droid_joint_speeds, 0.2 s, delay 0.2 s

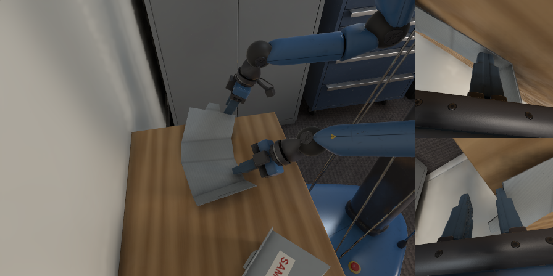R joints 28 -16 101 -3 -63 9, 375 -382 51, 33 -22 -92, 59 81 2, 35. L joints -51 10 54 -58 -21 99, 466 -156 20, 71 -39 -59, 17 90 -40, 0. Torso joints 832. Base. Camera 691 238 673, -23 -63 -74, -91 42 -8

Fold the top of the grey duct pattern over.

[0.16, 0.06, 0.06, 0.77, -0.27, -0.66, 0.62, -0.01, 0.00, 0.00, -0.01, -0.01, 0.01, 1.00, 0.000, 0.000, 0.000, 0.00]
